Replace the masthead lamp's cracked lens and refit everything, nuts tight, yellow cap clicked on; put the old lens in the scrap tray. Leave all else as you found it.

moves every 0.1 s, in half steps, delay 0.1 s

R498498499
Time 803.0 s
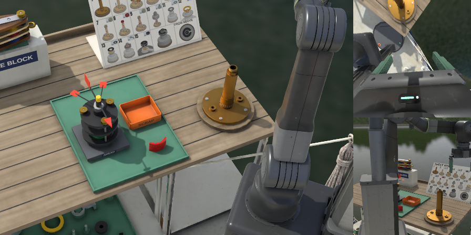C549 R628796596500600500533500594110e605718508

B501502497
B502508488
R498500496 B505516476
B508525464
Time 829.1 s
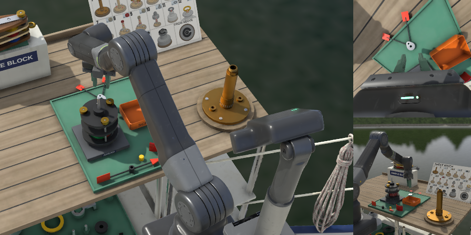C549 R468864598502600505590500456033e498756523

R514438457496612502500
R515446452496612502500
R517452444499612502500
R519458438499614502500
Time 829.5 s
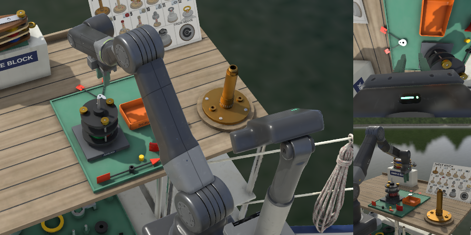C549 R470853590502600501538500407033e502746515

R521464428499614504500
R524474423499610504500
R524492427501592503500
R518512440500572500500
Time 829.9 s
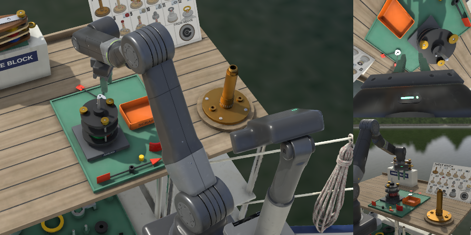C549 R476847573500600500452500412033e508735504

R510532463500540500500
R504544486500514500500
R504538498
R502524501500500500467
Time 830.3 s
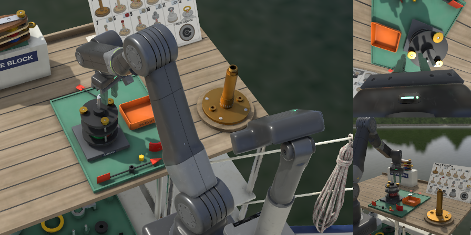C549 R477855568500600500437500422033e507736504

R501510498
hold
hold
hold
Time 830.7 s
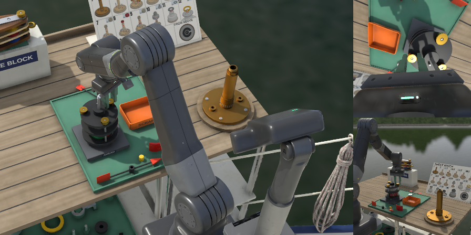C549 R477857568500600500437500422023e506737505

hold
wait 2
R501498498500450500500
R501498498500400500500
R501498498500380500500
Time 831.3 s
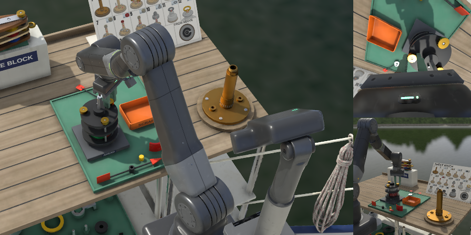C549 R477857568500600500468500405023e506737505

R501498498500378500500
R501498498500378500500
R501498498500378500500
R501498498500380500500
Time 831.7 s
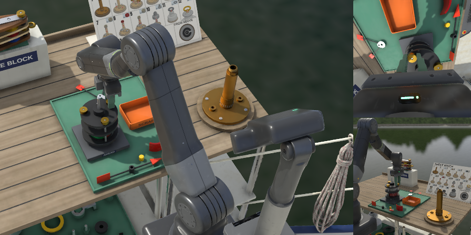C549 R477857568500600500564500423023e506737505

R501498498500380500500
R500498500500378500500
R500498500500378500500
R500498500500378500500
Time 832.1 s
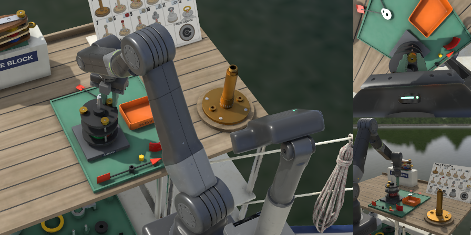C549 R477857568500600500600500490023e506737505

R500498500502378501500
R500498500502378501500
R500498500502380501500
R500498500502380501500
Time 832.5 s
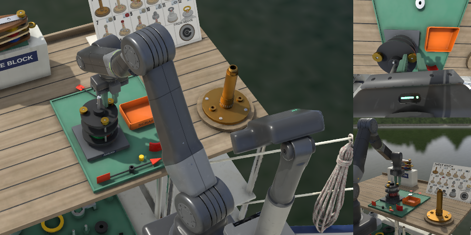C549 R477857568500600499561500579023e506737505

R500498500502378501500
R500498500502378501500
R500498500502378501500
R500498500502378501500
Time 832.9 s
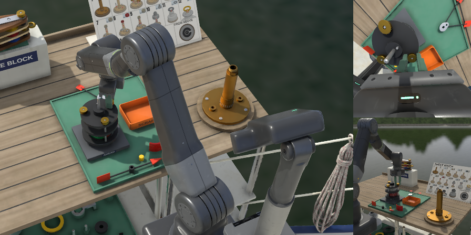C549 R477857568500600499476501597023e506737505

R500498500502378501500
R500498500502380501500
R500498500502380501500
R501498498502378501500
